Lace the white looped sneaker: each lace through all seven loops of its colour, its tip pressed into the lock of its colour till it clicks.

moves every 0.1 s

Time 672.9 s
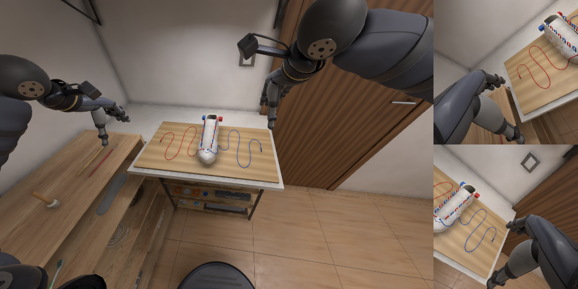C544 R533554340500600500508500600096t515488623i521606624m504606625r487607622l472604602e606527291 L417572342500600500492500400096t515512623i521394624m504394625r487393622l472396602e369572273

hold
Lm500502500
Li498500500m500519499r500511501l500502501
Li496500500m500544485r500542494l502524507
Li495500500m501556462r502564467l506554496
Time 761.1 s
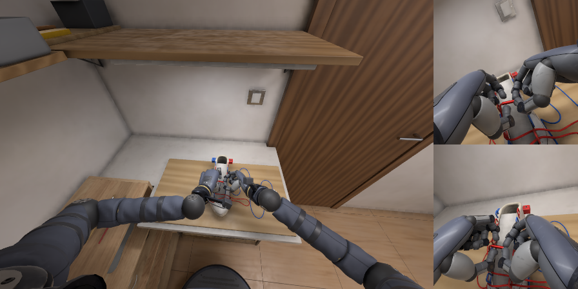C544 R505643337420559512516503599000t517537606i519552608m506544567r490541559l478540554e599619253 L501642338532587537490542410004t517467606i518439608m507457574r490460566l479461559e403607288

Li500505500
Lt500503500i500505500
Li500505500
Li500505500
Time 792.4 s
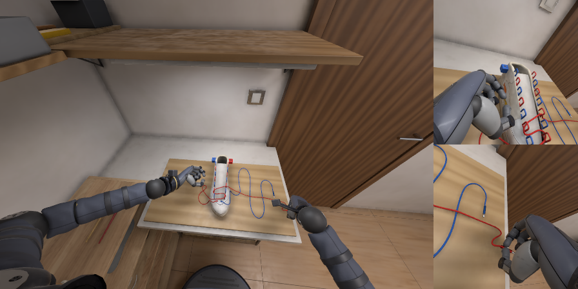C544 R577666313500600499547501588000t517537606i519553608m506545563r490543556l478542551e593624216 L485645343585553498499497400005t517467606i518439608m507456574r490460566l478461559e381596275

R491516491502504499500
R496513495
R499510498500501500500
R500508500
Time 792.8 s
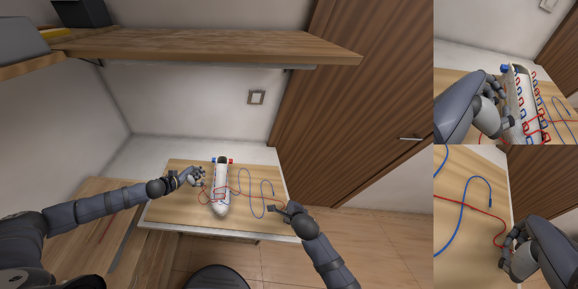C544 R575671311500600500550500587000t517537606i519553608m506545563r490543556l478542551e589625213 L485645343585553498499497400005t517467606i518439608m507456574r490460566l478461559e381596275

R500506500
R500503500
hold
hold
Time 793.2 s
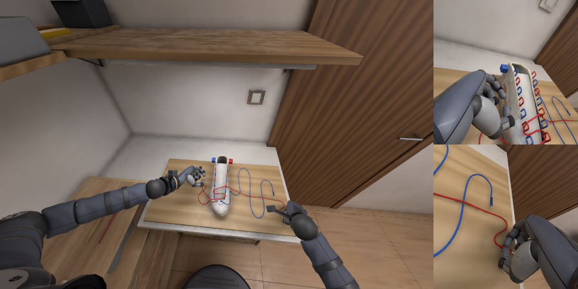C544 R575672311500600500550500587000t517537606i519553608m506545563r490543556l478542551e589626213 L485645343585553498499497400005t517467606i518439608m507456574r490460566l478461559e381596275

Rt500503499i500497499
Rt501500500i500499500
Rt500498500i500502500
Rt500497500i500503500
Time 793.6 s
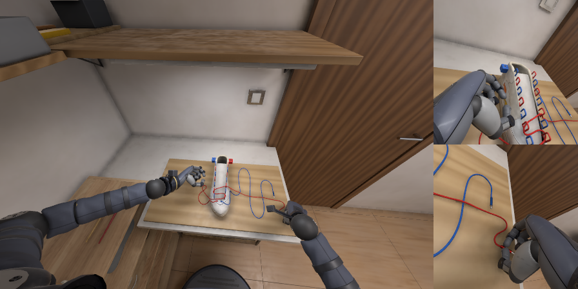C544 R575672311500600500550500587000t517536606i519554608m506545563r490543556l478542551e589626213 L485645343585553498499497400005t517467606i518439608m507456574r490460566l478461559e381596275

Rt500495500i500505499
Rt500497500i499507500m500499505r500499502l500499501
Rm500499506r500498506l501498505
Rm500501507r500498504l500498504
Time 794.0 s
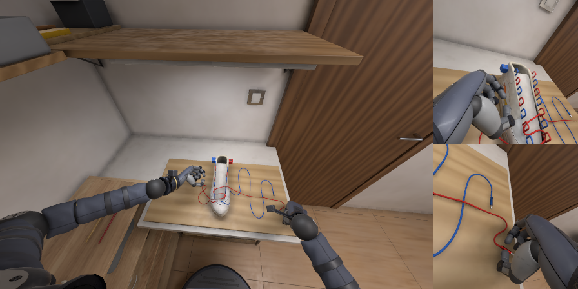C544 R575672311500600500550500587005t517532606i518561608m506544567r490542559l478540554e589626213 L485645343585553498499497400005t517467606i518439608m507456574r490460566l478461559e381596275

Rm500500506r500498506l501498506
Rm500500502r500499505
Rm500500502r500499505l501500504
R501500499m500500502r500500502l500500502
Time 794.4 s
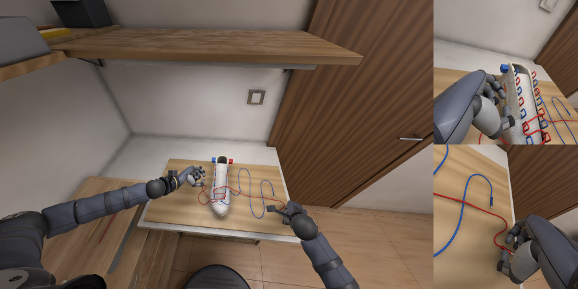C544 R575672311500600500550500587005t517532606i518561608m506544571r490540565l479539559e589626213 L485645343585553498499497400005t517467606i518439608m507456574r490460566l478461559e381596275

R503500498500502500500r500500501
R505501497500503500500m500500502
R505501497500504500500m500500502
R504501497500503500500t500500501
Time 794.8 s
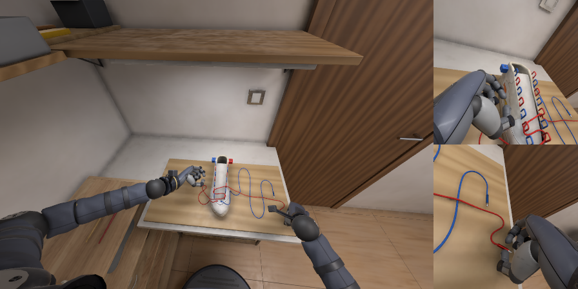C544 R577672310500600500554500584005t517532606i518561608m506544574r490540566l478539559e588626212 L485645343585553498499497400005t517467606i518439608m507456574r490460566l478461559e381596275

R503500498500502500500
hold
hold
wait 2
R499501500
